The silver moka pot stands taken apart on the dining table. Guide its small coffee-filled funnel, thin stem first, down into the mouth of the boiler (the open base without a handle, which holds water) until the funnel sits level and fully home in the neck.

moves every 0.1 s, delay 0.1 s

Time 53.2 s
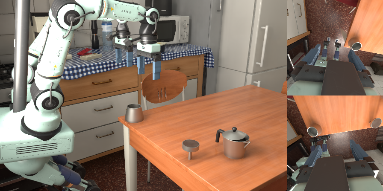C519 R506568517500600500556500417094e441505480 L477573589500600500556500417094e402513591

hold
R502501497
R504504493
R509508485
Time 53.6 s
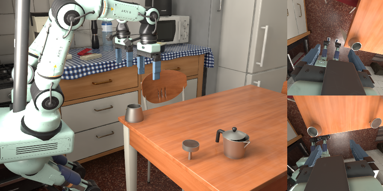C519 R506568517500600500556500417094e441505480 L477573590500600500556500417094e402513591

R514513477
R520518466500499500500
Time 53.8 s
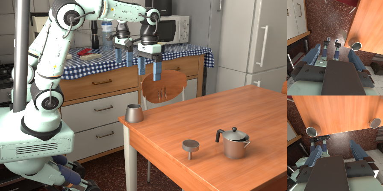C519 R507569515500600500556500417094e441505480 L477573590500600500556500417094e402513591

R526523456
R531527449
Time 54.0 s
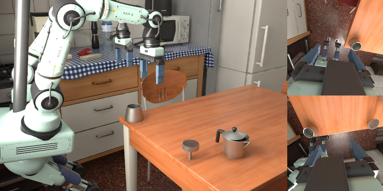C519 R510572510500600500556500417094e442506480 L477573590500600500556500417094e402513591

R533529444500499500500
R535531442
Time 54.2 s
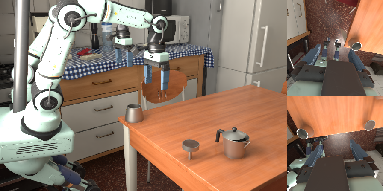C519 R514576503500600500557500418094e444506480 L477573590500600500556500417094e402513591

R535532442500498500500
R534533442
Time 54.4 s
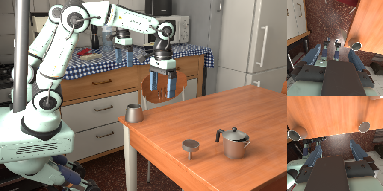C519 R520581494500600500557500418094e448508481 L477573590500600500556500417094e402513591

R534534443
R533535444499499499500
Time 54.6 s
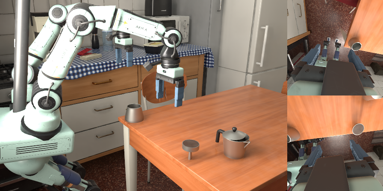C519 R525586485499600500558501419094e453511481 L477573590500600500556500417094e402513591

R533535445
R530534449500499499500
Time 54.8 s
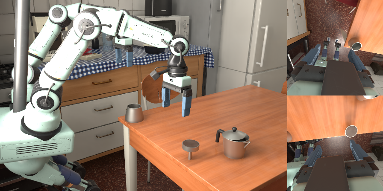C519 R531591476499600500558501419094e459515481 L477573590500600500556500417094e402513591

R525531456500499499500
R519525466
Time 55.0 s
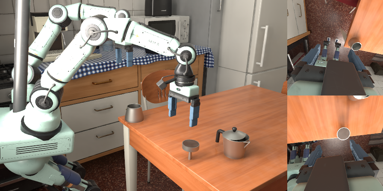C519 R536597467500600500559500419094e464520480 L477573590500600500556500417094e402513591

R513518477
R508511486
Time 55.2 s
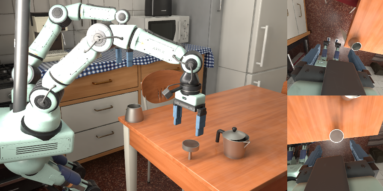C519 R539601461500600500559500419094e469525479 L477573589500600500556500417094e402513591

R505507492
hold
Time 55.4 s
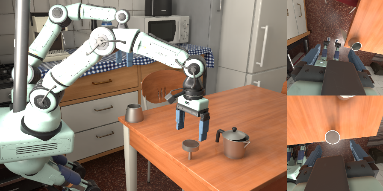C519 R541604458500600500559500420094e471527478 L477573589500600500556500417094e402513591

hold
hold
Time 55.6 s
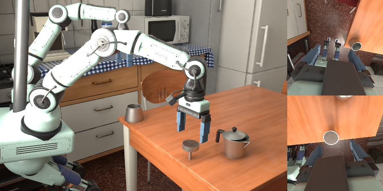C519 R541604457500600500559500420094e471528478 L477573589500600500556500417094e402513591

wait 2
R500501502
R500503504500499501500
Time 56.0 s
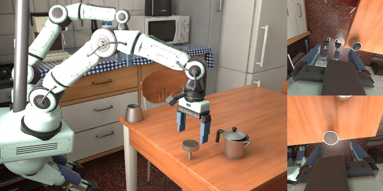C519 R542605457500600500559500420094e471528478 L477573589500600500556500417094e402513591

R501507507
R501511510500499501481
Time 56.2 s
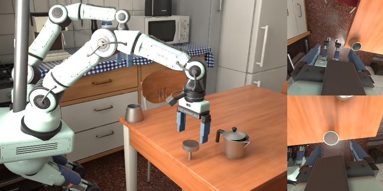C519 R542605458500600500560500420094e472528478 L477573589500600500556500417094e402513591

R501516512
R501520512
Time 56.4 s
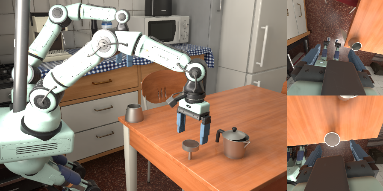C519 R542607459499600500560500420080e472529478 L477573589500600500556500417094e402513591

R500522509
R500521505
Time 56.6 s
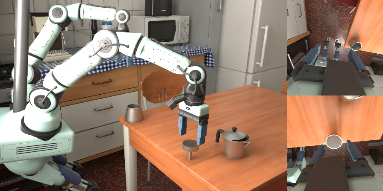C519 R542610461499600500560500420075e473529479 L477573590500600500556500417094e402513591

R500516502
R500511501
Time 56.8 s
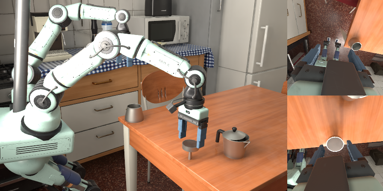C519 R542613462499600500560500420075e473530479 L477573590500600500556500417094e402513591

R500506500
hold
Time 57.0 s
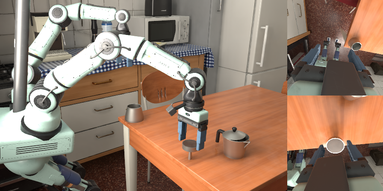C519 R542615462499600500560500420075e474531479 L477573590500600500556500417094e402513591

hold
R500501500
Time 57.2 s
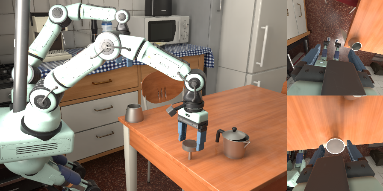C519 R542616462499600500560500420075e474531479 L477573590500600500556500417094e402513591

R500501500500500500476
hold
hold
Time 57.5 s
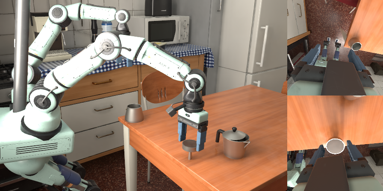C519 R542616462499600500560500420064e474531479 L477573590500600500556500417094e402513591

hold
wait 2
R500496500500500500490
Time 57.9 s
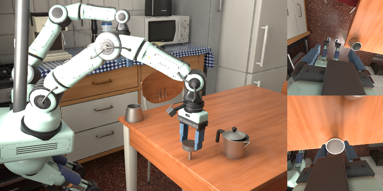C519 R542616462499600500560500420058e474531479 L477573590500600500556500417094e402513591

R500491500
R499482503
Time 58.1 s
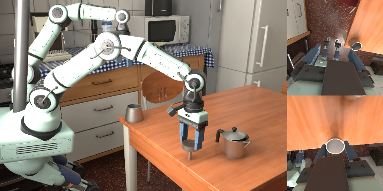C519 R542615462499600500560500420058e474531479 L477573589500600500556500417094e402513591

R496474507500499500500
R490468517500497499500
